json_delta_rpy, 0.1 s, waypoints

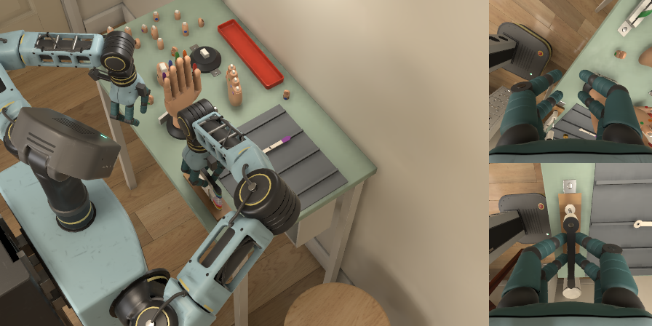R 371 103 872, 0 0 -100, 100 -5 0, 6, tips 18 -10 131, 19 12 131, -19 12 131, -19 -11 131. L 321 335 900, 0 0 -100, 84 54 0, 23, tips 19 20 131, 19 -20 131, -19 -20 131, -19 20 131. Base. Camera -35 -615 2227, 31 43 -85, 80 -59 -1

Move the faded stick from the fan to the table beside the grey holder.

{"right": {"position": {"x": -1.6, "y": -57.1, "z": 5.8}, "rotation": {"roll": 0.1, "pitch": 0.0, "yaw": -14.7}, "grip": 0.00, "thumb": {"thumb_x": 0.0, "thumb_y": 2.4, "thumb_z": 0.2}, "index": {"index_x": 0.0, "index_y": -7.3, "index_z": -3.0}, "middle": {"middle_x": 0.0, "middle_y": -5.6, "middle_z": -2.2}, "ring": {"ring_x": 0.0, "ring_y": 4.9, "ring_z": -2.3}}, "left": {"position": {"x": 0.6, "y": -1.6, "z": 0.3}, "rotation": {"roll": 0.0, "pitch": 0.0, "yaw": -0.6}, "thumb": {"thumb_x": 0.0, "thumb_y": -0.3, "thumb_z": 0.1}, "index": {"index_x": 0.0, "index_y": -0.4, "index_z": 0.0}, "middle": {"middle_x": 0.0, "middle_y": -0.4, "middle_z": 0.0}, "ring": {"ring_x": 0.0, "ring_y": 0.4, "ring_z": 0.0}}, "base": {"forward": -0.2, "left": -0.1, "turn_left": 0.0}}
